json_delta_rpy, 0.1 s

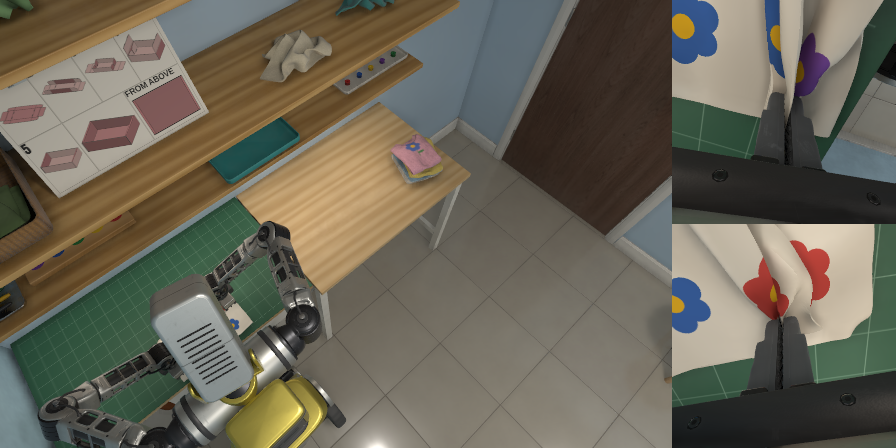R 427 -112 784, 6 1 -100, 100 5 6, 2. L 348 141 785, 7 0 -100, -100 -5 -7, 3. Base. Camera -280 -73 2303, 38 -32 -86, -68 -73 -3

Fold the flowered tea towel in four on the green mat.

{"right": {"position": {"x": -4.3, "y": -0.5, "z": 7.1}, "grip": 0.00}, "left": {"position": {"x": -1.2, "y": -0.7, "z": 4.3}, "rotation": {"roll": 0.0, "pitch": 0.0, "yaw": -0.3}, "grip": 0.00}}
